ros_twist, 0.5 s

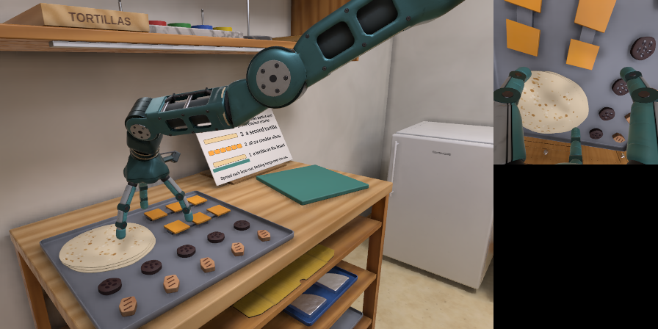R 617 259 65, 0 0 -100, -97 24 0, 148, tips 0 -84 153, 73 42 153, -73 42 153. Base. Camera -33 549 384, 71 -64 -28, -67 -74 -3

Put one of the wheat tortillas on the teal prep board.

twist: {linear: {x: 0.012, y: -0.027, z: -0.001}, angular: {x: 0.00, y: 0.00, z: -0.04}}
gripper: {position: 0.148}
thumb: {thumb_x: 0.000, thumb_y: 0.000, thumb_z: 0.000}
index: {index_x: 0.000, index_y: 0.000, index_z: 0.000}
middle: {middle_x: 0.000, middle_y: 0.000, middle_z: 0.000}
cmd_vel: {linear: {x: 0.000, y: 0.000}, angular: {z: 0.082}}
